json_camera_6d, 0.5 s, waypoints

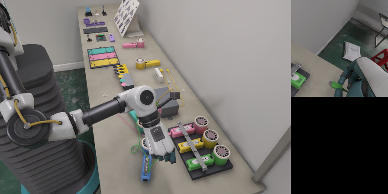R 76 196 669, 20 68 70, 34 63 -70, 2, tips 18 34 106, 18 57 108, 6 45 64, -11 43 56, -22 42 51. Base. Camera 729, 1 -75 -66
{"arm": {"position": [0.076, 0.196, 0.669], "rotation": [0.920, -0.376, 0.107, 0.338, 0.627, -0.702], "gripper": 0.002, "thumb": [0.018, 0.034, 0.106], "index": [0.018, 0.057, 0.108], "middle": [0.006, 0.045, 0.064], "ring": [-0.011, 0.043, 0.056], "little": [-0.022, 0.042, 0.051]}, "base": [0.000, 0.000, 0.000]}

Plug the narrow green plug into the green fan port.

{"arm": {"position": [0.094, 0.263, 0.730], "rotation": [0.921, -0.377, 0.100, 0.333, 0.626, -0.705], "gripper": 0.000, "thumb": [0.018, 0.040, 0.103], "index": [0.020, 0.050, 0.104], "middle": [0.006, 0.045, 0.063], "ring": [-0.011, 0.043, 0.056], "little": [-0.021, 0.042, 0.051]}, "base": [0.000, 0.000, 0.000]}
